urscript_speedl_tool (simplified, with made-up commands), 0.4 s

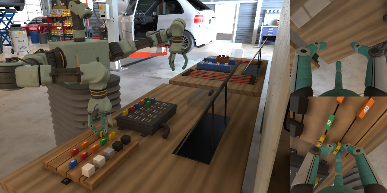R -177 432 778, 0 100 0, -87 0 49, 10, tips 0 -15 147, 8 6 147, -11 7 146. L 187 293 1321, 0 100 0, -49 0 -87, 71, tips 0 43 146, 37 -22 146, -37 -22 146. Base. Camera 1334, 0 34 94, 100 1 0

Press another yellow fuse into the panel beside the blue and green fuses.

right: speedl(in_tool([-0.002, -0.001, -0.024, 0.00, 0.00, 0.00]), a=5)
right: rq_move(169)
right: set_thumb([0.000, 0.076, -0.068])
right: set_index([-0.085, -0.047, -0.109])
right: set_middle([0.083, -0.049, -0.105])
left: speedl(in_tool([0.000, 0.000, 0.000, 0.00, 0.00, 0.00]), a=5)
left: rq_move(127)
left: set_thumb([0.000, 0.000, 0.000])
left: set_index([0.000, 0.000, 0.000])
left: set_middle([0.000, 0.000, 0.000])
set_base([0.000, 0.000, 0.000])
